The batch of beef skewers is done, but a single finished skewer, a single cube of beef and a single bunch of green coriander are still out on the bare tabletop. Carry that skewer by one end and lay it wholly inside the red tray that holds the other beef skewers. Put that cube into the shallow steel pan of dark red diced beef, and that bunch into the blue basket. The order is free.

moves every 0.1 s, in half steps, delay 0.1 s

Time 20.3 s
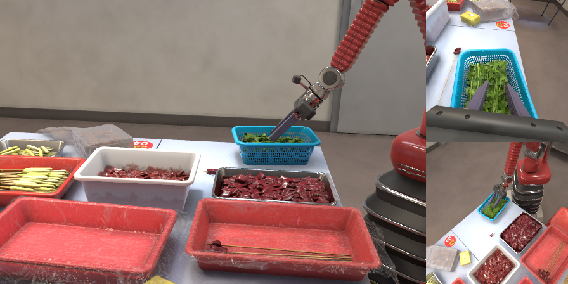C519 R557635657437577512519500598048

R516438429499494503500
R522444407499492503500
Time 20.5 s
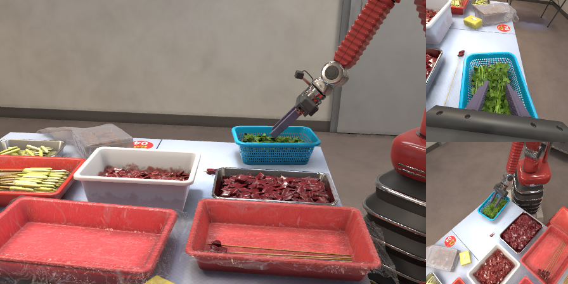C519 R558630653436576512518500598048

R526456394498492501500
R526476390498494501500
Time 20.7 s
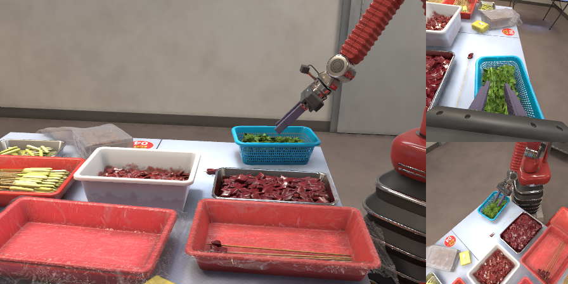C519 R560624644435575510516500599035

R526498390498494501500
R523532399499494498500
